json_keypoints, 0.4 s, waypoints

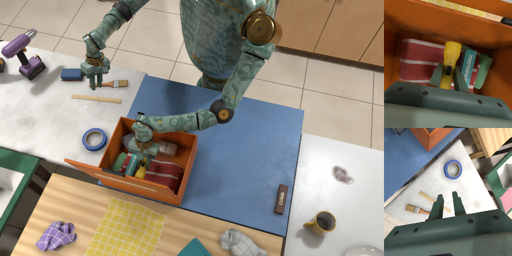R 559 -175 209, 33 11 -94, 93 11 34, 22. L 605 198 96, 32 20 -93, 53 -85 0, 26. Base. Camera 774 737 1368, -29 -37 -88, -76 65 -2
{"right": {"points": [519.3, -188.2, 322.0, 539.2, -177.3, 202.3, 578.5, -172.7, 216.7]}, "left": {"points": [567.1, 174.8, 206.9, 617.3, 178.8, 95.6, 592.7, 217.7, 95.4]}, "base": [0.0, 0.0, 0.000]}

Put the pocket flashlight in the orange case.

{"right": {"points": [518.9, -187.8, 322.3, 538.8, -177.0, 202.5, 578.2, -172.3, 216.9]}, "left": {"points": [567.5, 174.8, 199.2, 616.8, 180.7, 88.0, 594.7, 215.7, 87.8]}}
